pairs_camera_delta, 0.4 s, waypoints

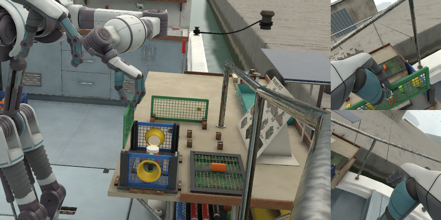R -278 -135 1058, -6 94 33, 97 14 -22, 119, tips 21 -14 152, 30 130 154, 6 130 155. L -131 -28 1588, 1 99 16, -100 -1 7, 0, tips 22 -49 152, 29 -70 154, 6 -69 154. Base. Camera 1659, 6 -94 -33

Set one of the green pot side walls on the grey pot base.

R: position x=+0 y=+0 z=+0 | L: position x=-1 y=+6 z=+2 rotation rx=+1.1 ry=+0.0 rz=+0.3 grip=-1 thumb thumb_x=+2 thumb_y=-17 thumb_z=-7 index index_x=+0 index_y=+11 index_z=-5 middle middle_x=+0 middle_y=+6 middle_z=-3 | base forward=+0 left=+0 turn_left=+0.0
